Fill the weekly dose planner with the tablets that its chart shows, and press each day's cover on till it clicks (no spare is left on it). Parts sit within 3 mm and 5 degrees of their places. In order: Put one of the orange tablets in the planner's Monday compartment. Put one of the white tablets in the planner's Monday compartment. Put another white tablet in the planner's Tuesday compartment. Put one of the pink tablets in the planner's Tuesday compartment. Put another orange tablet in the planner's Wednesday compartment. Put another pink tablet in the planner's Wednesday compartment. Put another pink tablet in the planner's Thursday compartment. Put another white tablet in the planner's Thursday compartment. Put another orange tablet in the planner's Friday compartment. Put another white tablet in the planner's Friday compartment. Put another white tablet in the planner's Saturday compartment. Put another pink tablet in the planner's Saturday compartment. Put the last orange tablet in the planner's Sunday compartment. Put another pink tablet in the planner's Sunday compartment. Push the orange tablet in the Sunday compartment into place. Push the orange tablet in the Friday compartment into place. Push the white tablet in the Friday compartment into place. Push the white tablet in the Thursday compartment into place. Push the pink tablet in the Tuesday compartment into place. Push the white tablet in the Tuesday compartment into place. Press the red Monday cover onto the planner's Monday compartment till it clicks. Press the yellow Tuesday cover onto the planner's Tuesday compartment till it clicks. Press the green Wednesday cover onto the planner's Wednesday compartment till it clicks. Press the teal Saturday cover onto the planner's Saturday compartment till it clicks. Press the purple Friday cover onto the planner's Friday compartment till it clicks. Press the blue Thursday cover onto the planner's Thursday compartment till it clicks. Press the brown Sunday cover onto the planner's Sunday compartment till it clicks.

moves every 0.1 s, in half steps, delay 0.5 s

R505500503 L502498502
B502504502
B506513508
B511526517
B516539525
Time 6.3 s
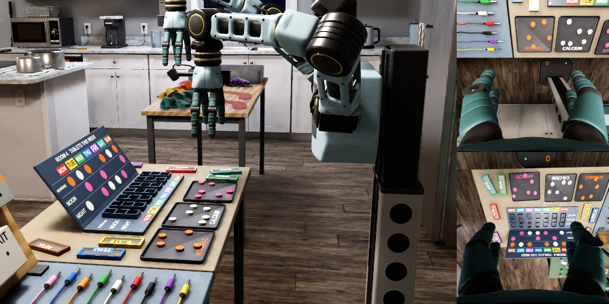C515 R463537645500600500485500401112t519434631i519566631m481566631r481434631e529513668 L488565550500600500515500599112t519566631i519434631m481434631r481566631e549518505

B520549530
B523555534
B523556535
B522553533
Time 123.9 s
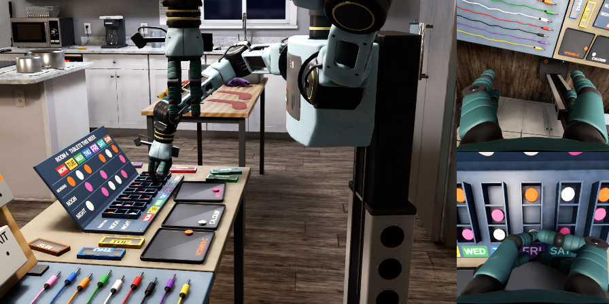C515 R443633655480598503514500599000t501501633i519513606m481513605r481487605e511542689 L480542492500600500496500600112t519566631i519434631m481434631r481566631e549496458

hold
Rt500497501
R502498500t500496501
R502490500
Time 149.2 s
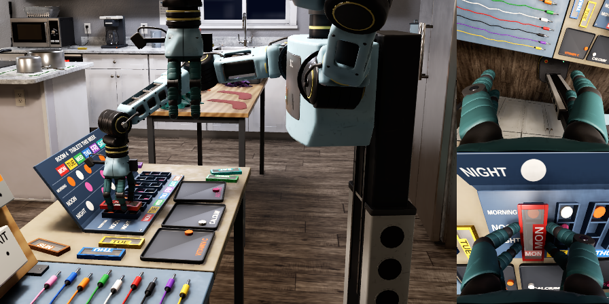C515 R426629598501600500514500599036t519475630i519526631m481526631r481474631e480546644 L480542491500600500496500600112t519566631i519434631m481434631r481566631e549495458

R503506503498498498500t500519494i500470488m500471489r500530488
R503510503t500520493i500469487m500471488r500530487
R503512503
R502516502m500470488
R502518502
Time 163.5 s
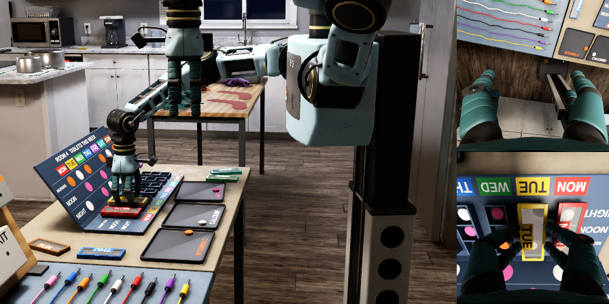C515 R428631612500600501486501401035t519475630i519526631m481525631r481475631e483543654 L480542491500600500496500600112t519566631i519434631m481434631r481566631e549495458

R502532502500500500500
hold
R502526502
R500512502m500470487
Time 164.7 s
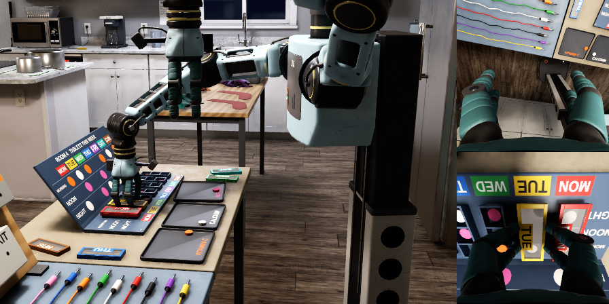C515 R428634612500600501486501401035t519474630i519525630m481524630r481474630e483545653 L480542491500600500496500600112t519566631i519434631m481434631r481566631e548495458

Rt500499500i500501500m500501500r500499500
Rt500498500i500502500m500502500r500498500
R502496502
R502484502
R505472503t500499500i500501500m500501500r500499500
R516468515
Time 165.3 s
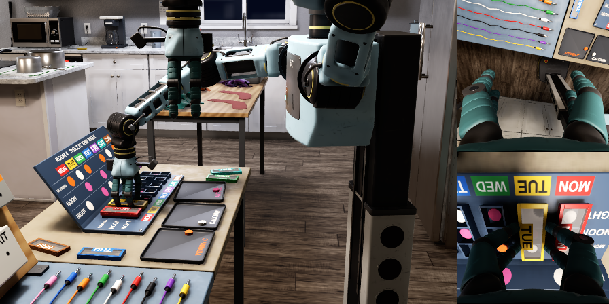C515 R428633612500600501486501401035t519474630i519525631m481525630r481474630e483544653 L480542491500600500496500600112t519566631i519434631m481434631r481566631e549495458

R532472534498502500500i500502500m500502500
R552478560i500502500m500502500r500499500
R570482579t500499500i500502500m500502500
R583486591500502498500t500499500r500499500
R586488594t500499501
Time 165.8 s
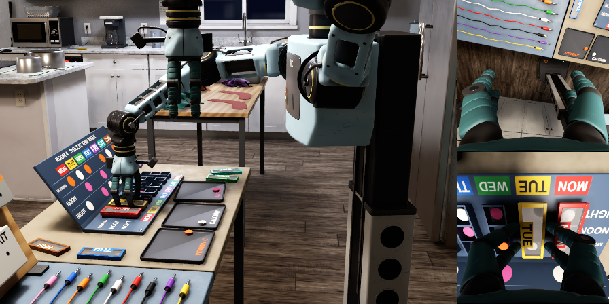C515 R428631612500600501486501401040t519471630i519528631m481528631r481471631e483543654 L480542491500600500496500600112t519566631i519434631m481434631r481566631e549495458

R586490596t500499501
R588494596502502498500
R588496594
R588500594500504498500
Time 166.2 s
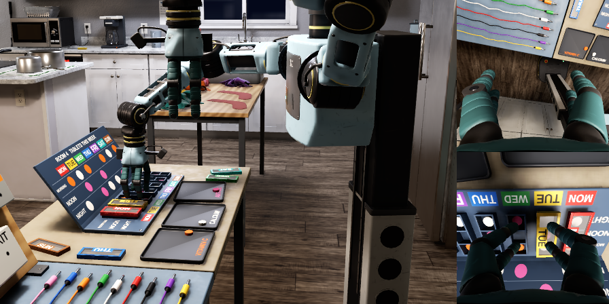C515 R433627619499600500486500401042t519471630i519529631m481529631r481470631e488538666 L480542491500600500496500600112t519566631i519434631m481434631r481566631e549496458

R588500594
R588502596
R588504596502502498500
R586506594
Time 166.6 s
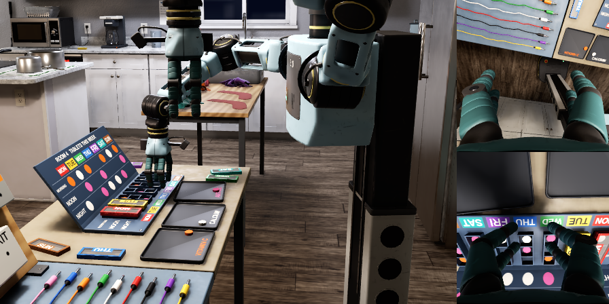C515 R448625635499600500485500401044t519469631i519530631m481530631r481470631e502536682 L480542492500600500496500600112t519566631i519434631m481434631r481566631e549495458

R586508594502502498500
R586510594
R588516594502502500500
R585520590502504500500
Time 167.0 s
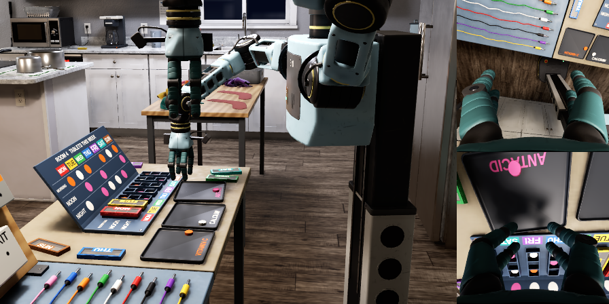C515 R463625651499600499483499401045t519469631i519530631m481530631r481470631e521537694 L480542492500600500496500600112t519566631i519434631m481434631r481566631e549495458

R571522575
R553522556
R530514533
R514508515
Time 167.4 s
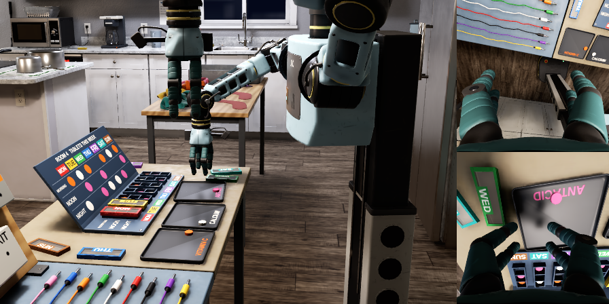C515 R479626669500600499482499402045t519469631i519530631m481530631r481470631e543541699 L480542492500600500496500600112t519566631i519434631m481434631r481566631e548495458

hold
R502500500
hold
hold
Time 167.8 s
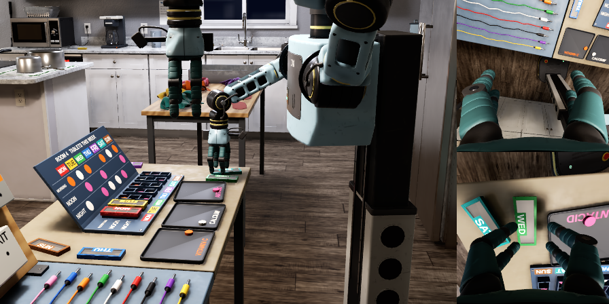C515 R491629682499600500480500402045t519469631i519530631m481530631r481470631e560542698 L480542492500600500496500600112t519566631i519434631m481434631r481566631e548495458

hold
R502498498
R499498496
hold
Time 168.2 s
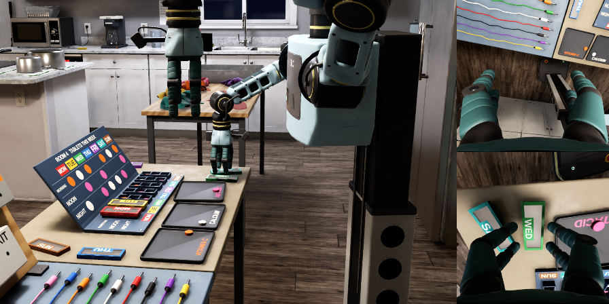C515 R494631685500600500480500402045t519469631i519530631m481530631r481470631e561542698 L480542492500600500496500600112t519566631i519434631m481434631r481566631e548495458

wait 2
R504518501
R505536503498498500500e477490505
R505544503e470492504
R502538502e468492505
